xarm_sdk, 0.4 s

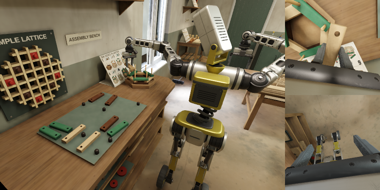R 378 -142 295, 0 0 -100, 0 -100 0, 110. L 177 670 198, 0 0 -100, -83 56 0, 35. Base. Camera -909 -13 632, 78 39 -49, 46 -88 3
right.set_servo_cartesian([378.0, -141.6, 295.2, 180.0, 0.0, 0.0])
right.set_gripper_position(850)
left.set_servo_cartesian([177.4, 669.6, 198.1, 179.9, -0.2, -124.1])
left.set_gripper_position(270)
base.move(0.0, 0.0, 0.0)

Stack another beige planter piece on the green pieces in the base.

right.set_servo_cartesian([378.0, -141.6, 295.0, 180.0, 0.0, 0.0])
left.set_servo_cartesian([221.3, 676.8, 198.8, 179.9, 0.1, -120.1])
left.set_gripper_position(201)
